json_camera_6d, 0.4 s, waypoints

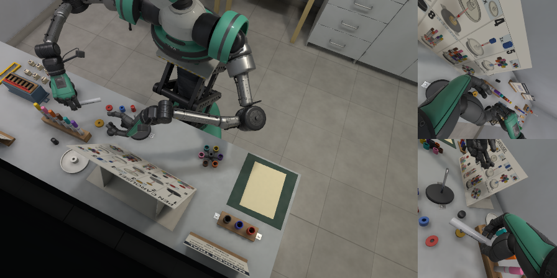R -550 -149 1069, -10 45 89, 36 85 -39, 14, tips 15 33 123, 23 62 125, 6 62 125, -10 42 58, -22 41 52. L -356 -68 938, -93 -35 12, 22 -79 -57, 32, tips 15 -23 124, 23 -70 125, 6 -70 125, -10 -40 66, -21 -39 60. Base. Camera 1072, 7 -44 -90
{"right": {"position": [-0.550, -0.149, 1.069], "rotation": [0.928, -0.283, 0.244, 0.361, 0.847, -0.390], "gripper": 0.014, "thumb": [0.015, 0.033, 0.123], "index": [0.023, 0.062, 0.125], "middle": [0.006, 0.062, 0.125], "ring": [-0.010, 0.042, 0.058], "little": [-0.022, 0.041, 0.052]}, "left": {"position": [-0.356, -0.068, 0.938], "rotation": [-0.291, 0.507, -0.811, 0.221, -0.789, -0.573], "gripper": 0.032, "thumb": [0.015, -0.023, 0.124], "index": [0.023, -0.070, 0.125], "middle": [0.006, -0.070, 0.125], "ring": [-0.010, -0.040, 0.066], "little": [-0.021, -0.039, 0.060]}, "base": [0.000, 0.000, 0.000]}

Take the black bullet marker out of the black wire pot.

{"right": {"position": [-0.527, -0.115, 0.973], "rotation": [0.992, 0.118, -0.035, -0.121, 0.898, -0.423], "gripper": 0.000, "thumb": [0.015, 0.037, 0.122], "index": [0.023, 0.060, 0.124], "middle": [0.006, 0.060, 0.123], "ring": [-0.010, 0.042, 0.057], "little": [-0.021, 0.040, 0.053]}, "left": {"position": [-0.388, -0.075, 0.950], "rotation": [-0.195, 0.457, -0.868, 0.132, -0.865, -0.484], "gripper": 0.032, "thumb": [0.015, -0.023, 0.124], "index": [0.023, -0.070, 0.126], "middle": [0.006, -0.070, 0.125], "ring": [-0.010, -0.041, 0.066], "little": [-0.020, -0.039, 0.060]}, "base": [0.000, 0.000, 0.000]}
